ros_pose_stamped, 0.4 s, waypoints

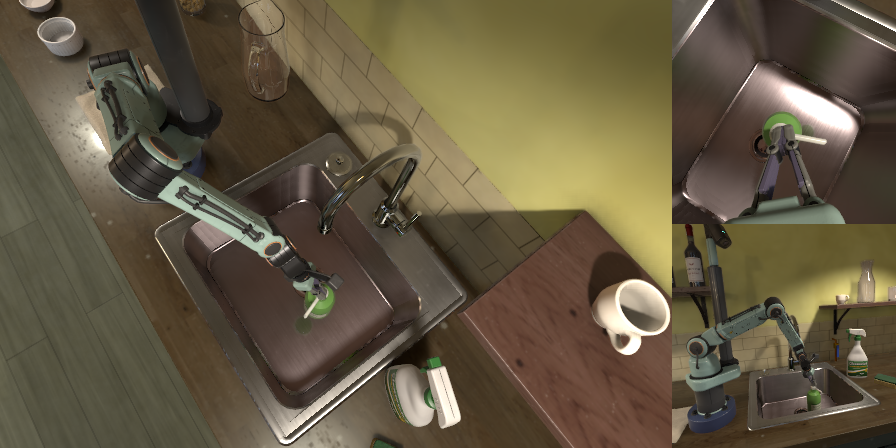R 163 450 10, 2 45 -89, 98 16 11, 0. Camera 344 462 847, -38 -4 -92, -34 94 10
pose: {position: {x: 0.1626, y: 0.4503, z: 0.0098}, orientation: {x: -0.619, y: -0.750, z: -0.187, w: 0.141}}
gripper: {position: 0.0000}

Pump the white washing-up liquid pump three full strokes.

pose: {position: {x: 0.1626, y: 0.4506, z: 0.0283}, orientation: {x: -0.621, y: -0.751, z: -0.179, w: 0.136}}
